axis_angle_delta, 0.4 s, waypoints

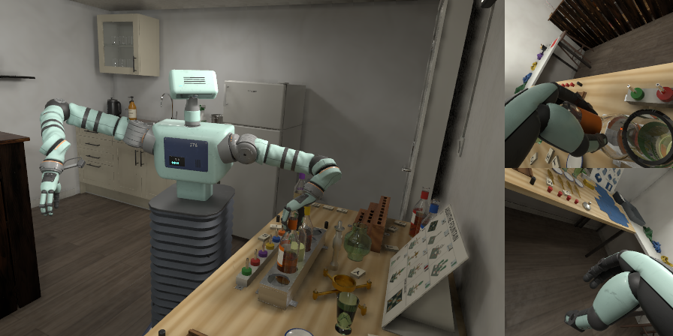R 496 -278 1022, 0 0 -100, 93 37 0, 44, tips 13 11 104, 18 68 105, 3 68 105. L 383 467 1020, 6 -1 -100, -63 77 -5, 21, tips 13 -23 104, 18 -57 105, 4 -56 105. Base. Camera 1332 498 1448, -95 -17 -25, -19 98 6

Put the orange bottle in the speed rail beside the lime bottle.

right position: 0.0 -0.1 0.0; thumb: 0.0 0.0 0.0; index: 0.0 0.1 0.0; middle: 0.0 -0.1 0.0
left position: 0.0 0.0 -0.8; rotation: 0.49 -0.86 0.18 0.1; gripper: 0.6; thumb: 0.2 -1.9 -0.6; index: -0.1 1.4 -0.4; middle: 0.0 0.4 -0.1
